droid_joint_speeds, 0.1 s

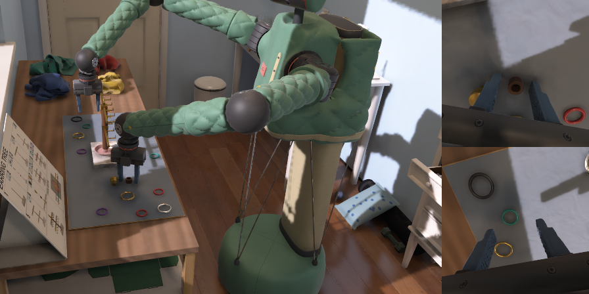R joints 109 37 -125 95 104 -66 -40, 841 -218 90, 1 0 -100, -100 0 -1, 62. L joints 104 45 -123 108 92 -65 127, 741 232 23, 0 0 -100, -92 39 0, 44. Torso joints 618. Base. Camera 933 1677 973, -30 -82 -49, -95 30 8

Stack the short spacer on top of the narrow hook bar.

[0.00, 0.00, 0.00, -0.01, 0.00, 0.00, 0.00, 0.44, -0.01, 0.00, 0.00, -0.02, 0.03, -0.01, -0.03, 0.97, -0.001, 0.000, 0.000, 0.00]
